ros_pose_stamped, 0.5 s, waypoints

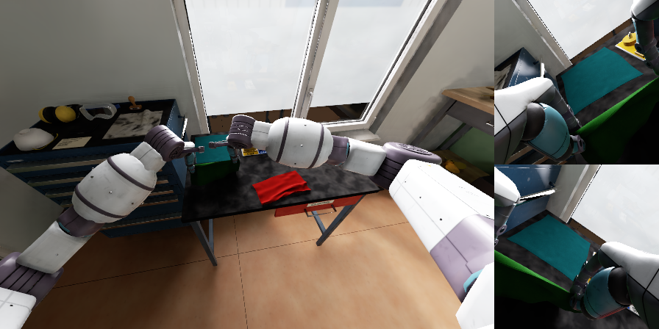R 744 -52 916, 1 0 -100, 100 1 1, 0, tips 22 58 151, 30 76 153, 6 70 154. L 745 136 902, 0 0 -100, -100 1 0, 0, tips 20 -46 154, 28 -64 155, 6 -64 154. Base. Head -10 45. Camera 204 -14 1426, 70 -12 -71, -17 -99 0
right_pose: {position: {x: 0.7438, y: -0.0518, z: 0.9162}, orientation: {x: 0.705, y: 0.709, z: 0.002, w: 0.001}}
right_gripper: {position: 0.0000}
right_thumb: {thumb_x: 0.0223, thumb_y: 0.0584, thumb_z: 0.1513}
right_index: {index_x: 0.0300, index_y: 0.0762, index_z: 0.1534}
right_middle: {middle_x: 0.0063, middle_y: 0.0703, middle_z: 0.1541}
left_pose: {position: {x: 0.7450, y: 0.1362, z: 0.9016}, orientation: {x: 0.704, y: -0.710, z: -0.001, w: 0.001}}
left_gripper: {position: 0.0000}
left_thumb: {thumb_x: 0.0200, thumb_y: -0.0460, thumb_z: 0.1539}
left_index: {index_x: 0.0276, index_y: -0.0636, index_z: 0.1551}
left_middle: {middle_x: 0.0062, middle_y: -0.0638, middle_z: 0.1540}
base: {forward: 0.0000, left: 0.0000, turn_left: 0.000}
head: {pan: -0.173, tilt: 0.787}

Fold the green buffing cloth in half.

right_pose: {position: {x: 0.7018, y: -0.0515, z: 0.9007}, orientation: {x: 0.705, y: 0.709, z: 0.001, w: 0.000}}
right_thumb: {thumb_x: 0.0245, thumb_y: 0.0788, thumb_z: 0.1418}
right_index: {index_x: 0.0291, index_y: 0.0647, index_z: 0.1493}
right_middle: {middle_x: 0.0062, middle_y: 0.0624, middle_z: 0.1510}
left_pose: {position: {x: 0.7050, y: 0.1363, z: 0.8884}, orientation: {x: 0.704, y: -0.710, z: -0.002, w: 0.002}}
left_thumb: {thumb_x: 0.0246, thumb_y: -0.0770, thumb_z: 0.1413}
left_index: {index_x: 0.0285, index_y: -0.0419, index_z: 0.1453}
left_middle: {middle_x: 0.0068, middle_y: -0.0553, middle_z: 0.1494}
base: {forward: 0.0001, left: 0.0000, turn_left: 0.000}
head: {pan: -0.171, tilt: 0.785}
